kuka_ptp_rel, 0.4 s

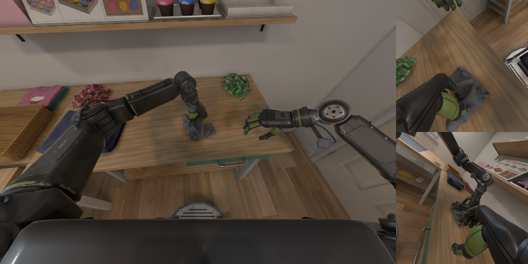R joints 18 69 -20 116 111 -59 -51, 389 -223 993, 9 29 -95, 27 91 31, 52, tips 15 13 124, 21 80 125, 4 81 126, -12 81 122, -28 82 109. L joints 72 16 -77 77 76 -80 -20, 496 20 920, -8 38 -92, -18 90 39, 7, tips 16 -28 125, 21 -50 126, 8 -50 125, -12 -46 121, -28 -49 109. Torso joints 461. Base. Head 0 54. Camera 96 -2 1420, 58 0 -81, 0 -100 0

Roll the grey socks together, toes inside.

R: PTP_REL {A1 0.01, A2 0.00, A3 -0.01, A4 0.04, A5 -0.03, A6 0.01, A7 0.05}
R: GRIP(51.9)
L: PTP_REL {A1 1.98, A2 -7.90, A3 -3.62, A4 -8.51, A5 -1.55, A6 -4.56, A7 -1.32}
L: GRIP(0.3)
